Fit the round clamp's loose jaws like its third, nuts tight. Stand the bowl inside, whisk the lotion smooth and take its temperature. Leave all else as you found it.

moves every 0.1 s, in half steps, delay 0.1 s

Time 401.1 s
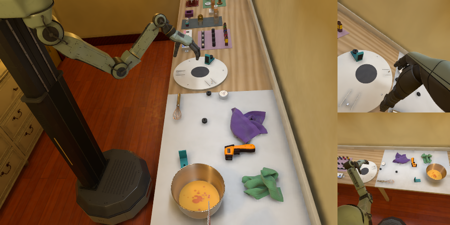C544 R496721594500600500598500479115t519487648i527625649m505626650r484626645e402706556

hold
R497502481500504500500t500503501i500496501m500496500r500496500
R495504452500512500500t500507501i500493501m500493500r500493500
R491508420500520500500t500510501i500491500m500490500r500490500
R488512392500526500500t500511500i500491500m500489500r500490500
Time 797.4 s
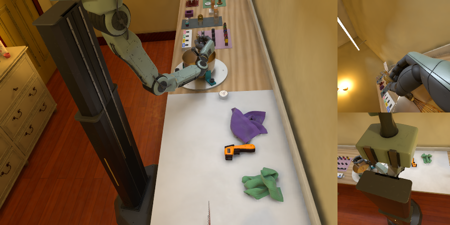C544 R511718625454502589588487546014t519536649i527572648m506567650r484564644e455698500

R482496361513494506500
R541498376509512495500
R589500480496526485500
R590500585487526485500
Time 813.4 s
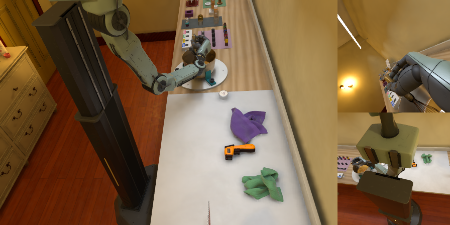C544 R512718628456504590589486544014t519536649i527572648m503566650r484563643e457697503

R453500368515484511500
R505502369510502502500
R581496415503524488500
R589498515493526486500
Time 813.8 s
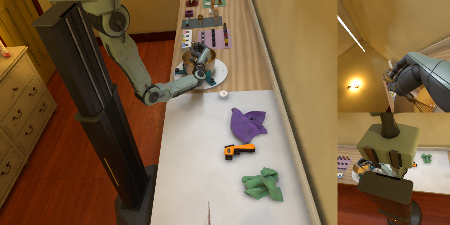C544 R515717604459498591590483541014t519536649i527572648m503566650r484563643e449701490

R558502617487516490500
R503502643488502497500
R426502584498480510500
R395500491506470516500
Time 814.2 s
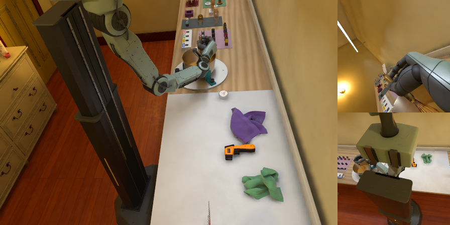C544 R512719626455503589588486545014t519536649i527572648m503566650r484563643e457697503

R439496390512482512500
R500498345514500504500
R565500415503520493500
R603500523490530483500
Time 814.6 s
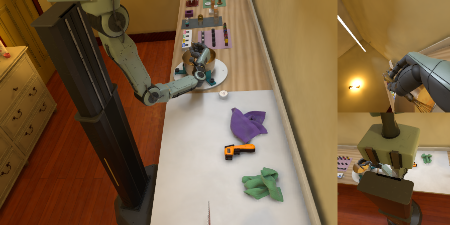C544 R514718604458498591590484541014t519536649i527572648m503566650r484563643e449701490

R561500616486516487500
R487502656487496501500
R422500573499480513500
R395498450512470518500
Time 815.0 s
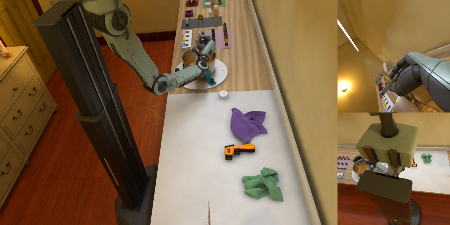C544 R515718627457504590589486543014t519536649i527572648m503566650r484563643e457697503

R451500367513486510500
R534496351511510496500
R582500446499524487500
R594502574487528484500
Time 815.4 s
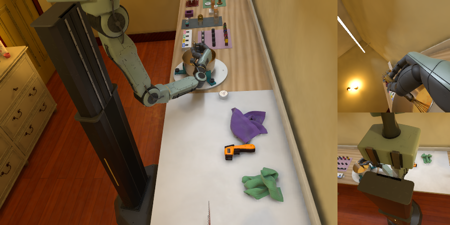C544 R516718604460499591590483540014t519536649i527572648m503566650r484563643e449701491

R540500638486512492500
R452502634491486507500
R411500549501476513500
R419496430511478514500
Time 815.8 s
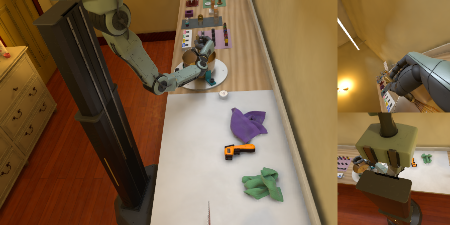C544 R510718624454502589588487546014t519536649i527572648m503566650r484563643e456697502

R454500364515486511500
R534498382508510497500
R595498441499528487500
R585500546490524487500
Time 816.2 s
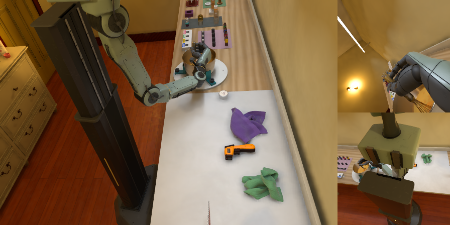C544 R517718604460499592590483539014t519536649i527572648m503566650r484563643e449701491

R548502635484514491500
R483498630489496500500
R407498562501474513500
R403502462509472515500
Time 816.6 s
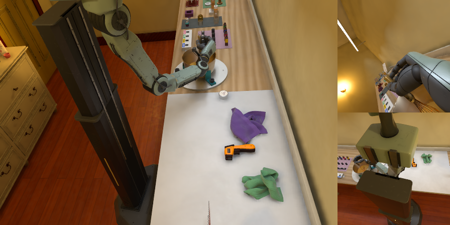C544 R514718626456503590589486544014t519536649i527572648m503566650r484563643e456697502

R456498372514486508500
R518498359513504501500
R582500442500524489500
R599500548489530484500t502528490i500492497
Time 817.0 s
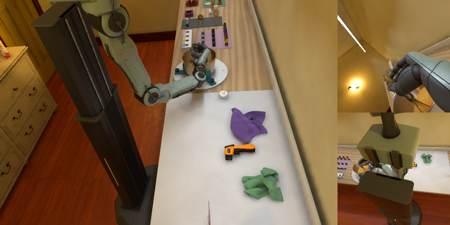C544 R516718604459499591590483540014t519536649i527572648m503566650r484563643e450700491

R542500634484512491500
R468502643488492502500
R412498542503474514500
R406498426512472518500
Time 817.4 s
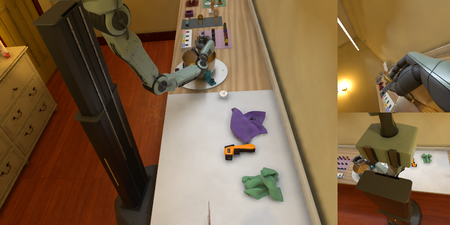C544 R513718626455503589588486545014t519536649i527572648m503566650r484563643e456697502

R475498358515494506500
R549496368509516493500
R589500482495526487500t499527490
R588502599485524485500
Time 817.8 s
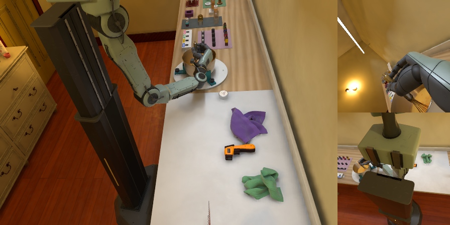C544 R518718605461500592591483538014t519536649i527572648m503566650r485563643e450700491

R513500645486502496500
R433502619493480510500
R410498507505476513500
R425496397514480513500
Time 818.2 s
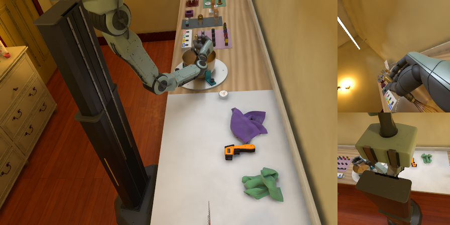C544 R509718622452501588587487547014t519536649i527572648m503566650r484563643e455698501

R481500363513494506500
R564498393505518493500
R597500479496528485500
R570502585488520488500
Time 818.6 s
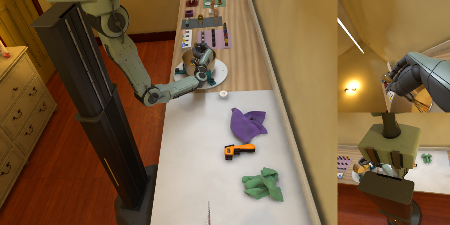C544 R521718608463502593591482537014t519536649i527572648m503566650r484563643e450700491

R529500644485508494500
R454498606494488504500
R396498533504472515500
R418500432511478516500
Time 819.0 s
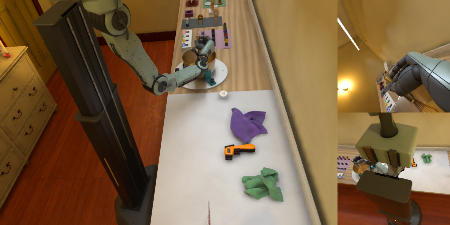C544 R512718626455503589588486545014t519536649i527572648m503566650r484563643e456697501

R472498355514490508500
R538500379508510497500
R598498471496530485500
R587500575489524484500
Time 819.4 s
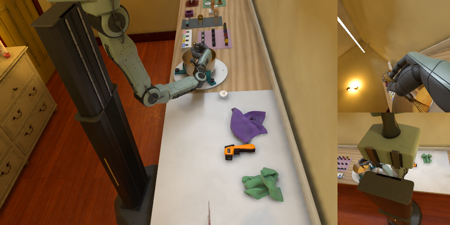C544 R521718607463501593591482536014t519536649i527572648m503566650r484563643e450700491

R523502652485506494500
R451500623491486505500
R398498508506472516500
R419500406513478516500
